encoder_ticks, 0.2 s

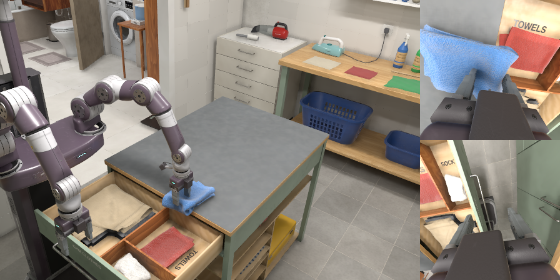R joints -2 31 18 101 0 31 2, 453 -176 981, 0 0 -100, 0 -100 0, 78. L joints 14 51 17 86 -1 25 -14, 481 299 875, 0 1 -100, 0 -100 -1, 60. Torso joints 781. Base. Camera 1283 -611 1911, -50 69 -52, 79 61 4
2027,2398,2247,3197,2044,2398,2073,78,2213,2631,2241,3031,2040,2332,1893,60,781,0,0,2048

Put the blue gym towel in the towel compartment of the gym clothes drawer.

2027,2398,2247,3197,2044,2398,2073,78,2213,2607,2238,3046,2042,2346,1891,60,781,0,0,2048
